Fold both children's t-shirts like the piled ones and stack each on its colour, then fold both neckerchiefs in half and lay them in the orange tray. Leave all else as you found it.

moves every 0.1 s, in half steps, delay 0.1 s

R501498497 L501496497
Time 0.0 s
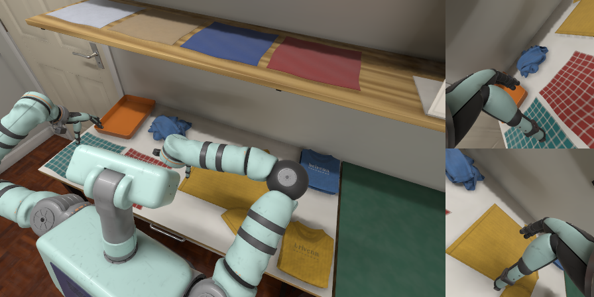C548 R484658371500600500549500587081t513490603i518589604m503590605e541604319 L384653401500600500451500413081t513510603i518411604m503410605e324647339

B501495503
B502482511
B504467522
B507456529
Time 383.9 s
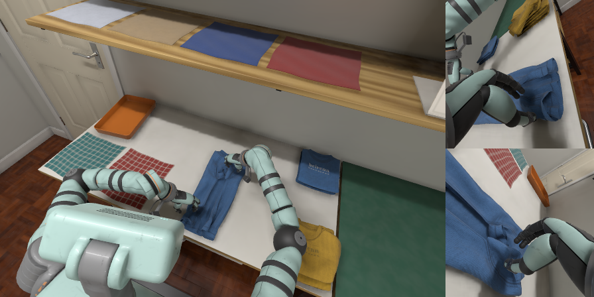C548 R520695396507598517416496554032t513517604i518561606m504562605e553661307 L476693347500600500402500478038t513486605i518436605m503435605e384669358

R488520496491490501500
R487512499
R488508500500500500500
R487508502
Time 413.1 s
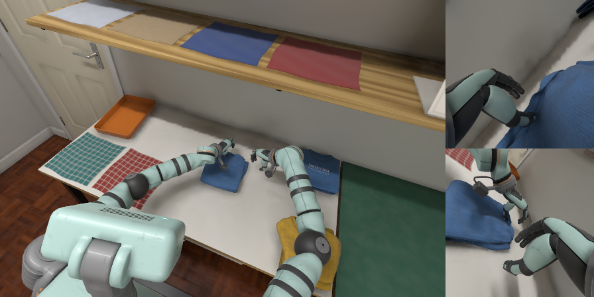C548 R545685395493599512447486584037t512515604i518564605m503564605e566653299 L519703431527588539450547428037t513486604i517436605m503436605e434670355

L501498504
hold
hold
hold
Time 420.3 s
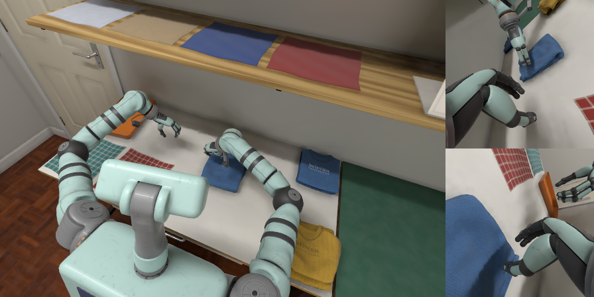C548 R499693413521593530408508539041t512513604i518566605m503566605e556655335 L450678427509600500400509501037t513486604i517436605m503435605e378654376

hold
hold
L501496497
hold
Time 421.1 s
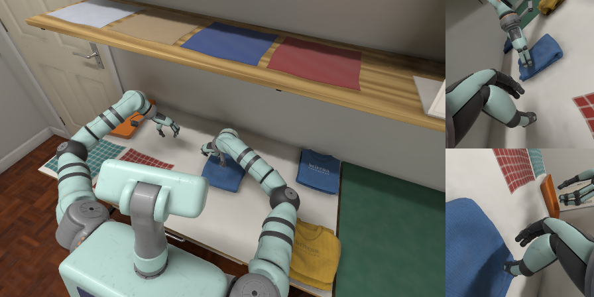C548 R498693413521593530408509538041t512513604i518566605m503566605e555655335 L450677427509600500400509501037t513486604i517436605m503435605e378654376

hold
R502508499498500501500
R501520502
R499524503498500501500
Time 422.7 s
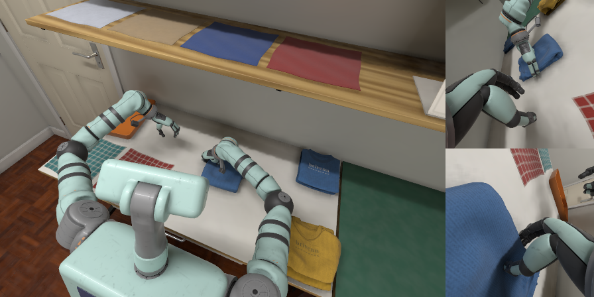C548 R498708415520594527408508539041t512513604i518566605m503566605e552662335 L450677427509600500400509501037t513486604i517436605m503435605e378654376

hold
Rt501499500
hold
Rt501501500m500499500
R502500496t500505500i500495500m500495500
R504500495
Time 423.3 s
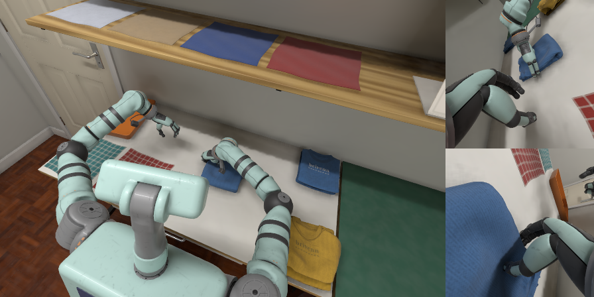C548 R497708415520594527408508539040t512513604i517566605m503566605e552662335 L450677427509600500400509501037t513486604i517436605m503435605e378654376

R507500496m500495500
R507500496t501504500i500496500m500495500
R507500496t501504500i500496500m500495500
Ri500496500m500495500
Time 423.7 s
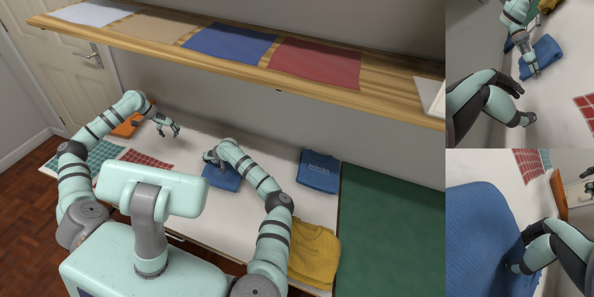C548 R499708414520594527408508539029t512517604i517559605m503558605e553662335 L450677427509600500400509501037t513486604i517436605m503435605e378654376

R504500495t501504500i500496500m500495500
R506500494i500496500m500495500
R507500496t501504500i500496500m500495500
R507500496t501504500i500496500m500495500
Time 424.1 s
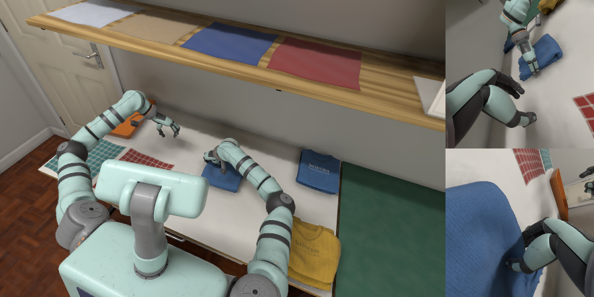C548 R499708414520594527408509539022t512520604i517556605m503553605e553662335 L450677427509600500400509501037t513486604i517436605m503435605e378654376

Rt501504500i500496500m500495500
R504500495t501504500i500496500m500495500
R507500496t501504500i500495500m500494500
R507502496t501505500i500495500m500494499
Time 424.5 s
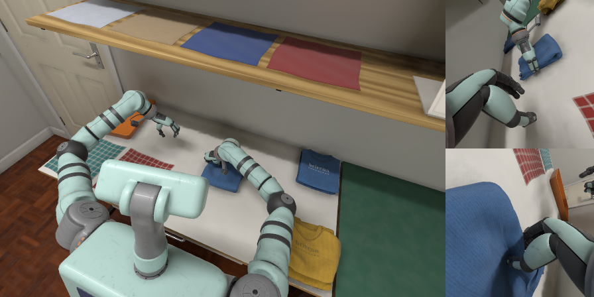C548 R500708414520594527408508539014t512523604i517551605m503548606e554663334 L450677427509600500400509501037t513486604i517436605m503435605e378654376

R507502496i500494500m500494499
R507500496t501505500i500494500m500494499
R507502496t501504500i500493499m500494499
R505502497t501502499i500492498m501493499
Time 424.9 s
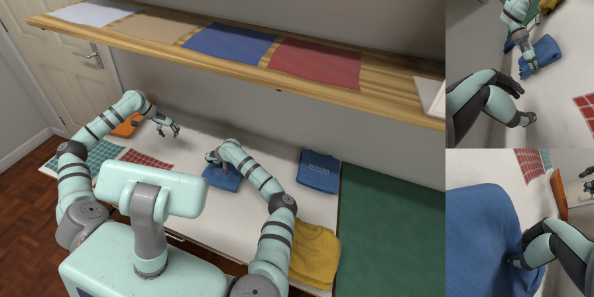C548 R501708413520594527408508539009t511524605i517546606m503544606e555663334 L450677427509600500400509501037t513486604i517436605m503435605e378654376

Ri500492498m501497499
Rt502508498i500496498m501497498
Rt504525492i499487494m501493495
Rt506538483i498479488m501488492
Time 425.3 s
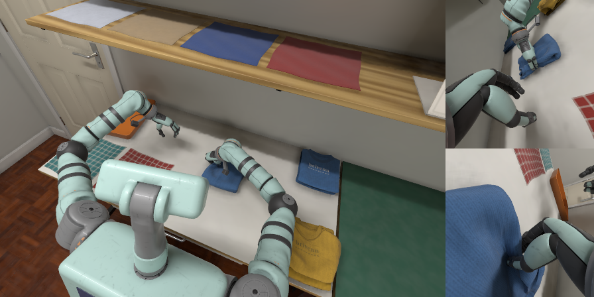C548 R501708413520594527408508539007t511523605i518542605m504542606e555663334 L450677427509600500400509501037t513486604i517436605m503435605e378654376

Rt508543477i496477485m501485491
hold
Ri496475485m502483490
Rt508541477
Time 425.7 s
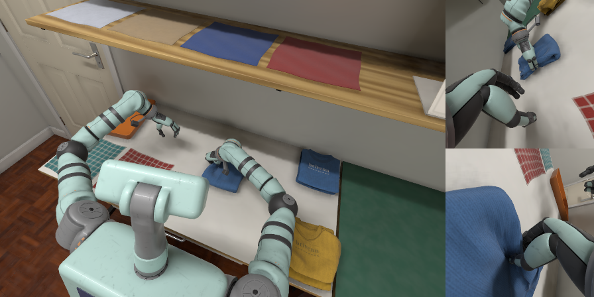C548 R501708413520594527408509539003t510527604i518542605m503543607e555663334 L450677427509600500400509501037t513486604i517436605m503435605e378654376

Ri497474484
Rt508541476i496473483m502481489
hold
R502498496m502481489
R502492496t508542476
R505484497
R507480496
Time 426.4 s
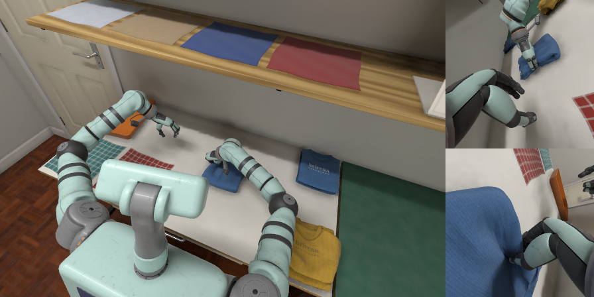C548 R501707413520594527408509539003t510527604i518541605m503543607e556662334 L450678427509600500400509501037t513486604i517436605m503435605e378654376

R506480494
R504480495m502480488
R504480495499500503500
R504480495
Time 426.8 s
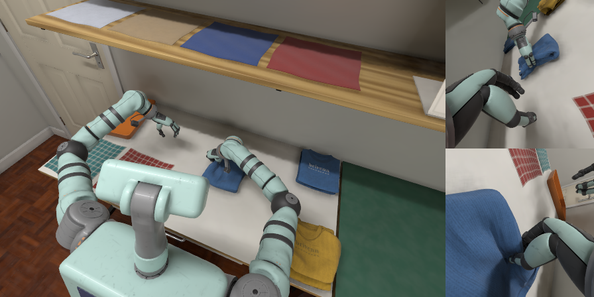C548 R502703413520594527408508539003t510527604i518541605m503543608e557661333 L450677427509600500400509501037t513486604i517436605m503435605e378654376

R504480495
R504480495
R504482495
hold
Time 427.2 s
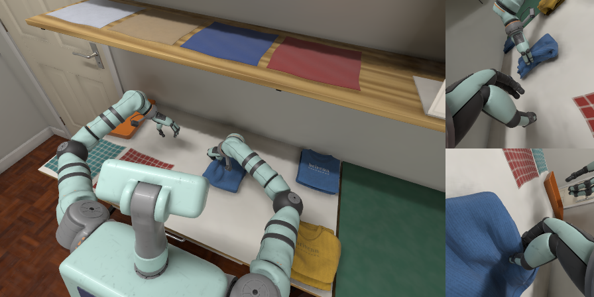C548 R503699412519594527408507539003t510527604i518541605m503543608e558659333 L450677427509600500400509501037t513486604i517436605m503435605e378654376

hold
hold
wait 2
R507484496501500502500 L507498496500502500500
R512472492502500503500 L513500491
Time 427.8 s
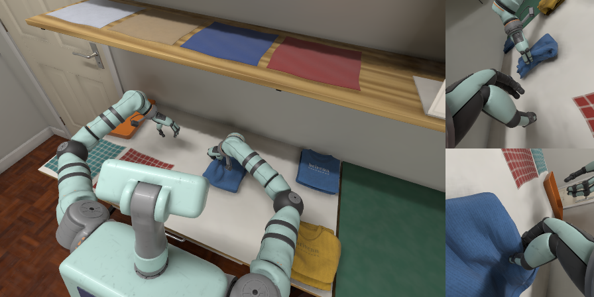C548 R503699412519594527408507539003t510527604i518541605m503543608e559658333 L450678427509600500400509501037t513486604i517436605m503435605e378654376

R515470490502500503500 L515500490
R513470491 L514500493500502500500
R513470491502500503500 L514500493
R513470491 L516502492
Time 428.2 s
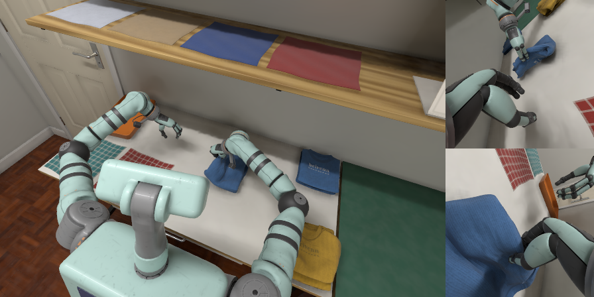C548 R506693411517594528408505539003t510527604i518541605m503543608e562656332 L453678426509600500400509502037t513486604i517436605m503435605e379655377

R518472491501500504500 L518502491500502500500
R520476490 L521500491500504500500
R520478490501500502500 L522500490
R520476490502500503500 L522500490500502500500
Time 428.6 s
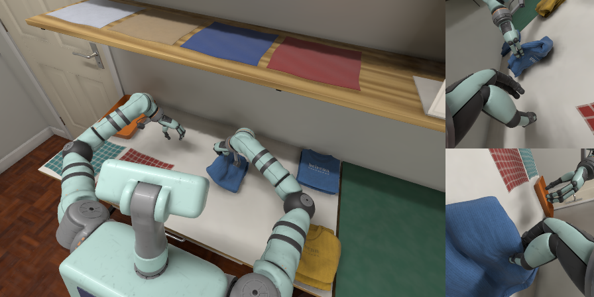C548 R510688410515595529408503539003t510527604i518541605m503543608e565654330 L457679425509600499400509504037t513486604i517436605m503435605e381656378

R520476490 L521500491502504499500
R518478488501498504500 L522500490502504499500
R520478487 L522502490500504500500
R521478489502500503500 L522502490500504500500
